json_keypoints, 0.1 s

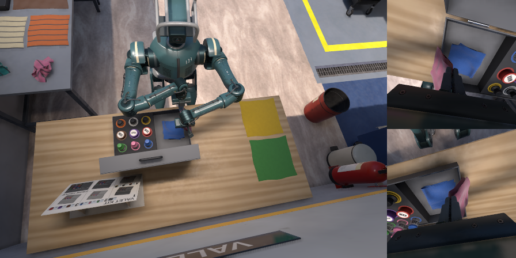R 315 -1 157, 24 0 -97, -1 100 0, 2. L 433 -1 156, -10 0 -99, 1 -100 0, 4. Base. Camera 814 -112 1287, -30 14 -94, 15 98 10
{"right": {"points": [285.6, -1.2, 273.1, 314.9, -11.9, 156.7, 314.6, 10.4, 156.7]}, "left": {"points": [445.4, -0.7, 275.4, 433.1, -13.0, 156.0, 432.9, 11.2, 156.0]}, "base": [0.0, 0.0, 0.000]}

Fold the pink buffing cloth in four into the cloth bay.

{"right": {"points": [285.5, -5.3, 271.1, 314.7, -16.4, 154.7, 314.5, 6.7, 154.7]}, "left": {"points": [445.0, -4.9, 273.4, 432.9, -17.0, 154.0, 432.7, 6.9, 154.0]}, "base": [-0.1, -0.1, 0.000]}
